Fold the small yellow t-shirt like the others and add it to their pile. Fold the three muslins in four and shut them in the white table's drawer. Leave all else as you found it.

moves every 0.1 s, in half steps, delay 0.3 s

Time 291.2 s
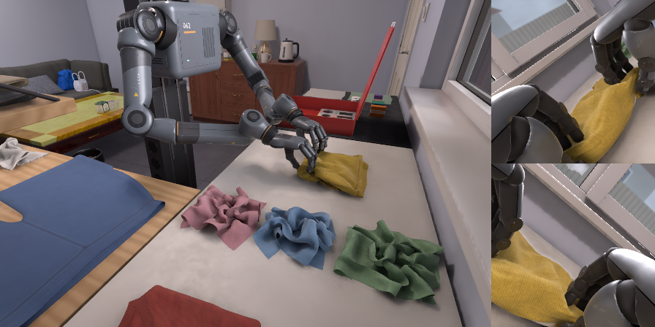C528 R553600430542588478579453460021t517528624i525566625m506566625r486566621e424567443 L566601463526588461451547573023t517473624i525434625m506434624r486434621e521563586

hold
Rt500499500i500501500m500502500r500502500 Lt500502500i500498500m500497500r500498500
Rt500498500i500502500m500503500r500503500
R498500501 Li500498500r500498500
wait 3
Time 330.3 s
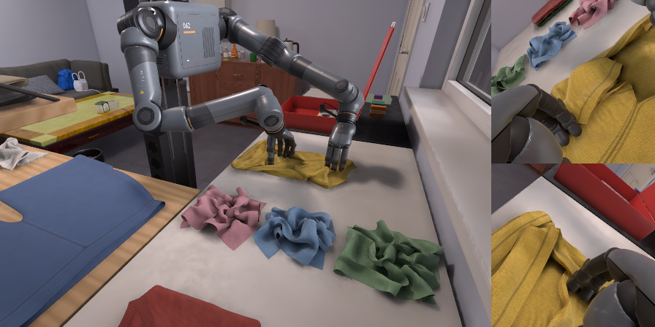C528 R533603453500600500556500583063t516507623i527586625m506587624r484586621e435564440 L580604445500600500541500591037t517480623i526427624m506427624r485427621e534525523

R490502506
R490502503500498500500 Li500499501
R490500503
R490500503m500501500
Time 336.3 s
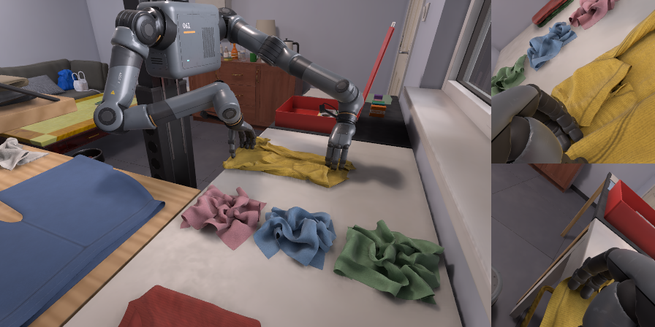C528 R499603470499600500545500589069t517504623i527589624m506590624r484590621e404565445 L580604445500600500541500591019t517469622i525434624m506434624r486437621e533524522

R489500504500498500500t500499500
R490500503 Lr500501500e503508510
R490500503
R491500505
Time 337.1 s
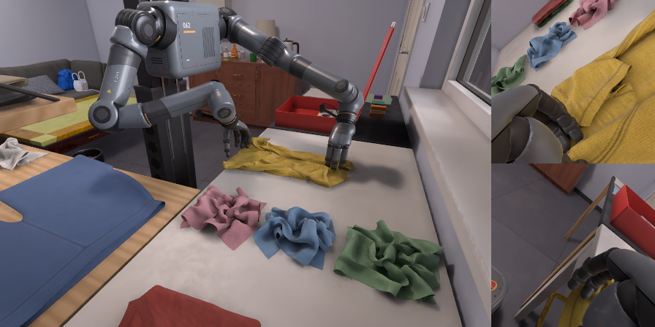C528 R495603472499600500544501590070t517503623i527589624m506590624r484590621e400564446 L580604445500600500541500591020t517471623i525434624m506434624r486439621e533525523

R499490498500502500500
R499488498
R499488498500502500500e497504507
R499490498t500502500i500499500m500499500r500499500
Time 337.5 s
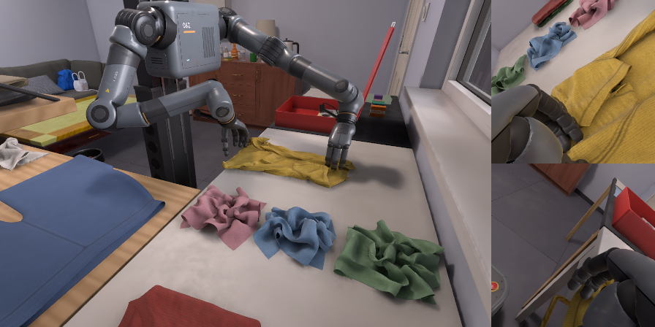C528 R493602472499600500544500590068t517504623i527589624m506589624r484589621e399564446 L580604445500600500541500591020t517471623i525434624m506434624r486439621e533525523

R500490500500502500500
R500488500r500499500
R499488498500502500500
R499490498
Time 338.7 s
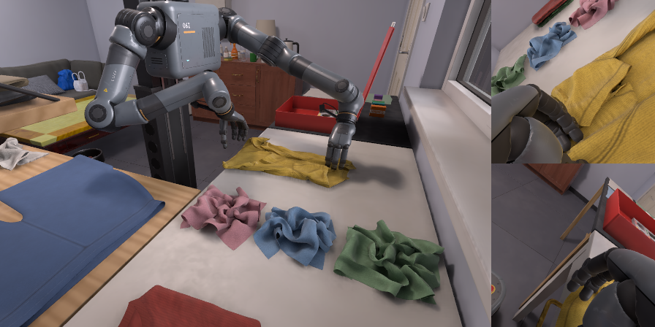C528 R492594472499600500547500588062t517507623i527586624m506586624r484586621e398563446 L580604445500600500541500591020t517471623i525434624m506434624r486439621e533524522

hold
Rt500501500i500499500m500499500r500499500
R504500500
R508498502
R511498503
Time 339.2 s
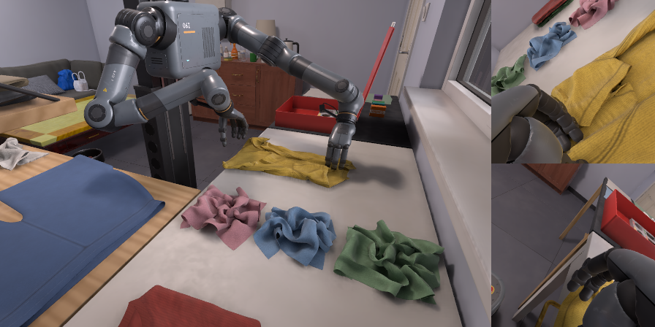C528 R492593472499600500548500588062t517507623i527586624m506586624r484586621e397563446 L580604445500600500541500591020t517471623i525434624m506434624r486439621e533524522

R513498502
R513498502
R511498503
R511498503500498500500
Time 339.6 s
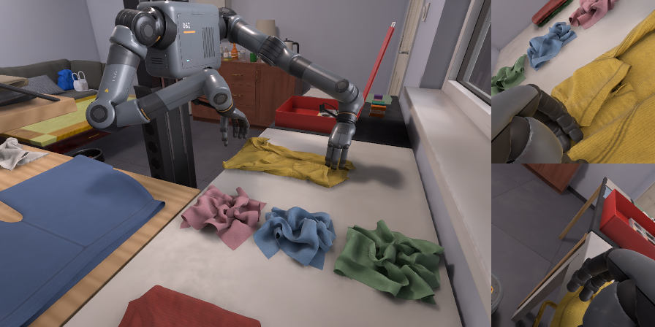C528 R494593472499600500548500588061t517508623i527585624m506586624r484586621e400564446 L580604445500600500541500591020t517471623i525434624m506434624r486439621e533524522

R513498502t500501500i500499500m500499500r500499500
R513498502
R511498503
R511498503
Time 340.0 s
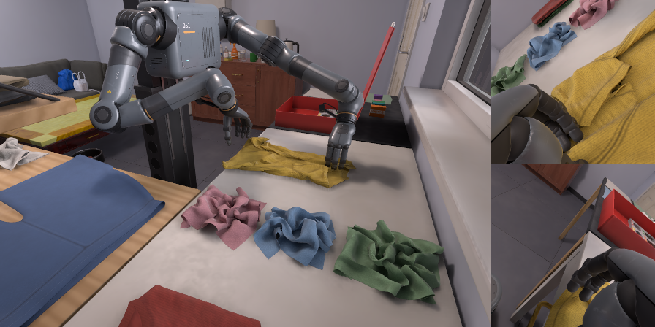C528 R497592472500600500547500588061t517508623i527585624m506585624r484585621e403564445 L580604445500600500541500591020t517471623i525434624m506434624r486439621e533524522

R512498500
R512500500
R511500503
R511498503500498500500t500501500i500499500r500499500
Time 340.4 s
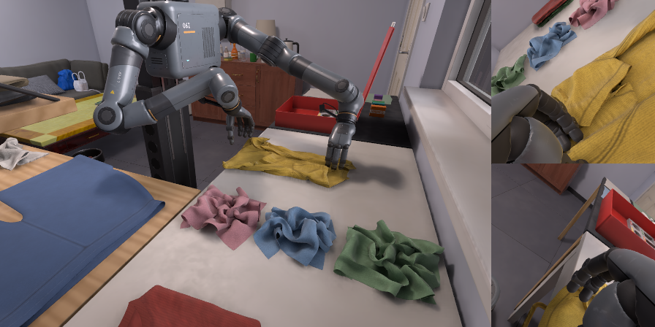C528 R499592473499600500547500588060t517509623i527585624m506585624r484585621e405565445 L580604445500600500541500591020t517471623i525434624m506434624r486439621e533524522

R513498502m500499500
R513498502
R513498502
R511498503
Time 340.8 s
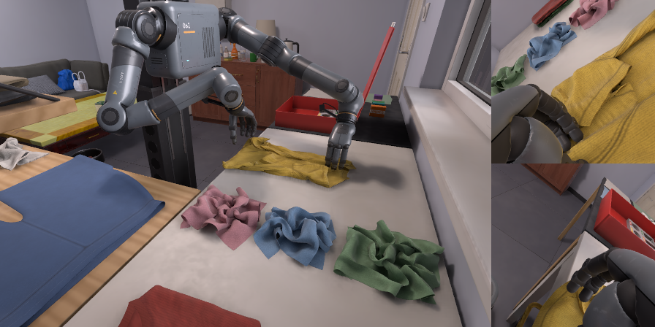C528 R501591473499600500546500589059t517509623i527584624m506585624r484584621e408565444 L580604445500600500541500591020t517471623i525434624m506434624r486439621e533524522

R511498503
R512498500
R513498502
R511498503500498500500t500501500i500499500m500499500r500499500
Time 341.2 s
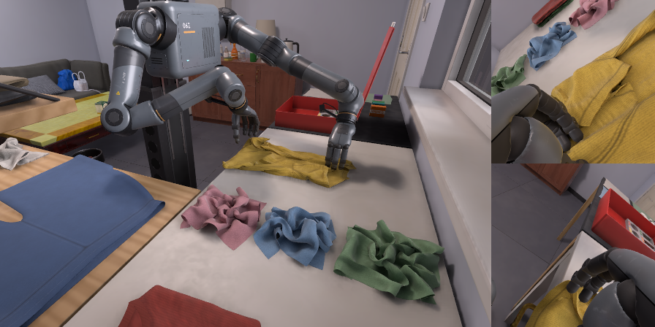C528 R504591474499600500546500589058t517509623i527584624m506584624r484584621e411566444 L580604445500600500541500591020t517471623i525434624m506434624r486439621e533524522

R511498503
R513498502t500501500
R513498502
R510498501
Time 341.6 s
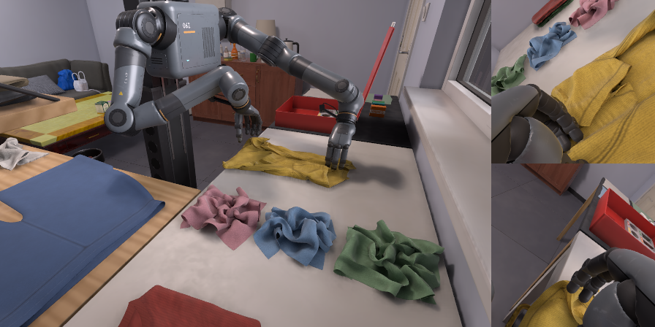C528 R506590474499600500546500589057t517510623i527583624m506583624r484583621e414566443 L580604445500600500541500591020t517471623i525434624m506434624r486439621e533524522

R510498501
R513498502
R513498502500498500500t500502500i500499500r500499500
R513500502t500506500i500497500m500498500
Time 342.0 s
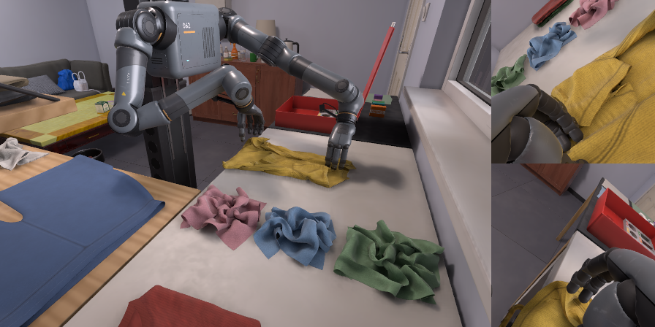C528 R508590474499600500546500589056t517510623i527583624m506583624r484583621e416566443 L580604445500600500541500591020t517471623i525434624m506434624r486439621e533524522

R511498503t500501500i500499500m500499500
R511498503
R511498503
R513498502
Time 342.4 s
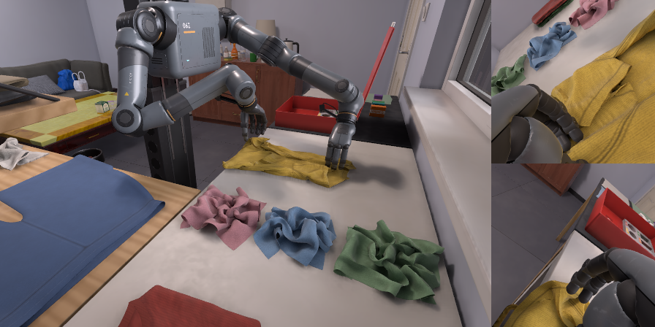C528 R511589475500600500545500589051t517514623i527581624m506582625r484583621e419566442 L580604445500600500541500591020t517471623i525434624m506434624r486439621e533524522

R512498500
R510498501t500501500i500499500m500499500r500499500
R511500503500498500500
R513500502r500499500
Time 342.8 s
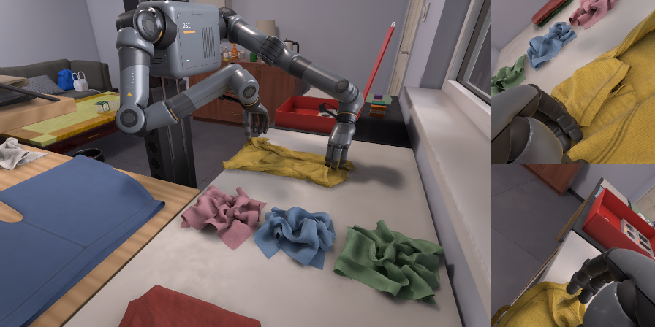C528 R513589475499600500545500589053t517512623i527582624m506582625r484583621e422566442 L580604445500600500541500591020t517471623i525434624m506434624r486439621e533524522

R513498502
R511496503
R511498503
R513498502
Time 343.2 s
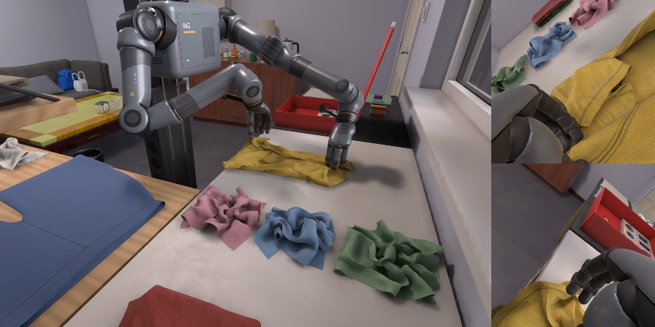C528 R516589476499600500544500590052t517513623i527581624m506581625r484582621e425566442 L580604445500600500541500591020t517471623i525434624m506434624r486439621e533524522

R512498500
R512500500500498500500m500499500r500499500
R510502501
R510504501
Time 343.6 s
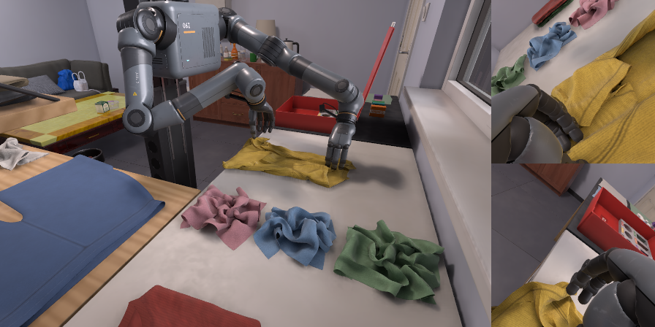C528 R518588476499600500544500590052t517513623i527581624m506581625r484582621e427566442 L580604445500600500541500591020t517471623i525434624m506434624r486439621e533524522

R513506502
R513504502
R512504500
R512506500t500501500i500499500m500499500r500499500
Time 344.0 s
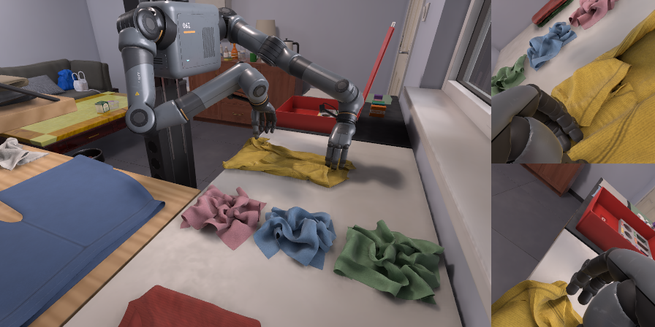C528 R520589476499600500543500590051t517513623i527581624m506580625r484581621e430566442 L580604445500600500541500591020t517471623i525434624m506434624r486439621e533524522

R510506501t500504500i500498500
R510504501t499500500i500499500
R512504500t499500500e507504508
R512504500t500499500
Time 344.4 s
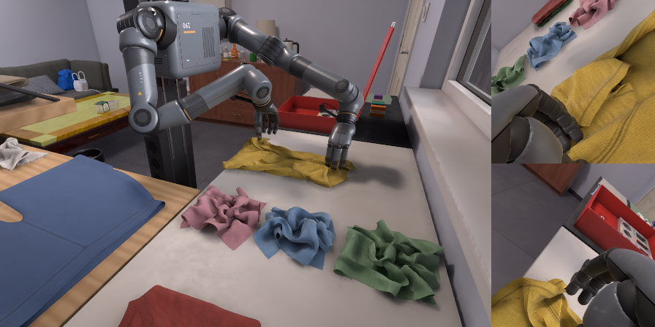C528 R523590476499600500543500590050t517514623i527580624m506580625r484580621e431566442 L580604445500600500541500591020t517471623i525434624m506434624r486439621e533524522

R512504500
R512504500
R512504500t500501500r500499500
R512504500i500499500
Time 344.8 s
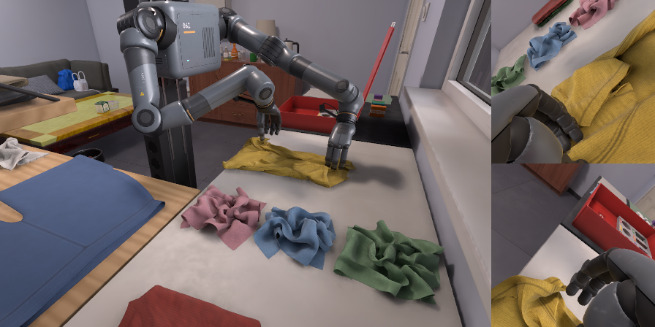C528 R525590477499600500543500590049t517514623i527580624m506580625r484580621e434566443 L580604445500600500541500591020t517471623i525434624m506434624r486439621e533524522

R512504500
R512506500
R510506501
R510504501
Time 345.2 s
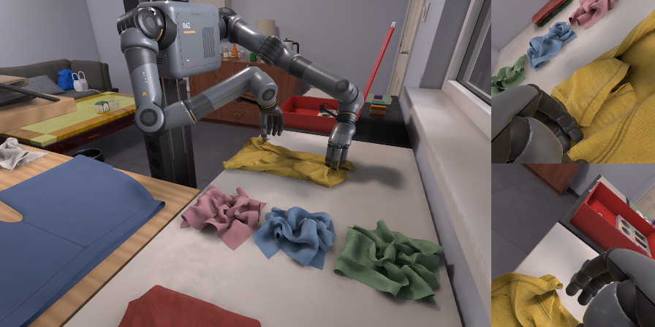C528 R527591477499600500543500590048t517515623i526579624m506580625r485579621e436566443 L580604445500600500541500591020t517471623i525434624m506434624r486439621e533524522

R512504500
R512506500m500499500
R510504501
R510504501
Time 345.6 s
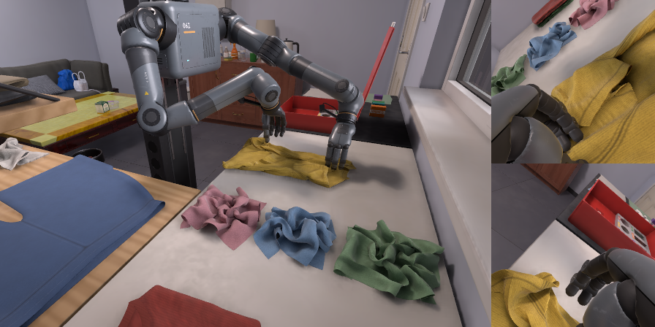C528 R530592477499600500543500590048t517515623i526579624m506580625r485579621e438566444 L580604445500600500541500591020t517471623i525434624m506434624r486439621e533524522

R512506500
R512506500
R512504500
R512504500
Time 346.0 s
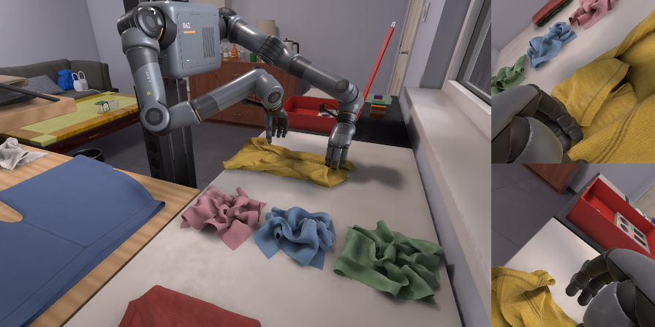C528 R532593477499600500543500590048t517515623i526579624m506579625r485579621e439565444 L580604445500600500541500591020t517471623i525434624m506434624r486439621e533524522

R507506500
R503510501
R500512500
R498512501
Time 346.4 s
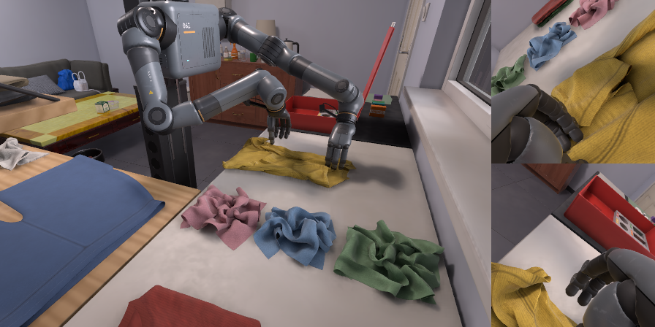C528 R534594477500600500543500590048t517515623i526579624m506579625r485579621e441565444 L580604445500600500541500591020t517471623i525434624m506434624r486439621e533524522

R501512502
R501512502
R501510502
R501510502
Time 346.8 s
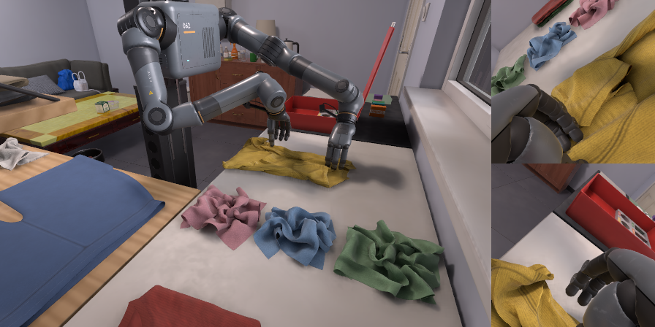C528 R534597477499600500543500590048t517515623i526579624m506579625r485579621e441565445 L580604445500600500541500591020t517471623i525434624m506434624r486439621e533524522

R501512502
R498512501
R498512501
R500512500
